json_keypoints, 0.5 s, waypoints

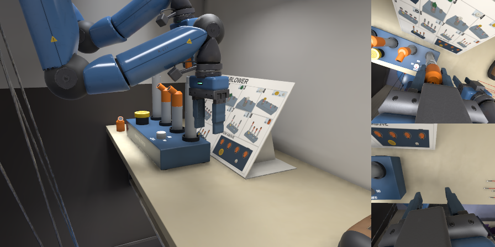R 434 -360 166, 3 -1 -100, -1 -100 1, 60. L 517 -182 316, 19 -6 -98, -1 -100 5, 37. Base. Camera 2 -846 330, 58 78 -24, 80 -60 1
{"right": {"points": [430.8, -359.0, 286.2, 434.7, -320.2, 165.9, 433.9, -400.2, 166.6]}, "left": {"points": [494.0, -175.5, 433.1, 516.5, -210.7, 317.1, 517.3, -153.9, 314.0]}, "base": [0.0, 0.0, 0.000]}

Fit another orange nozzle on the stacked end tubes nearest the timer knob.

{"right": {"points": [430.7, -359.3, 286.5, 434.5, -320.4, 166.2, 433.7, -400.4, 166.9]}, "left": {"points": [499.0, -179.6, 420.3, 517.9, -207.4, 302.2, 518.5, -155.7, 301.5]}}
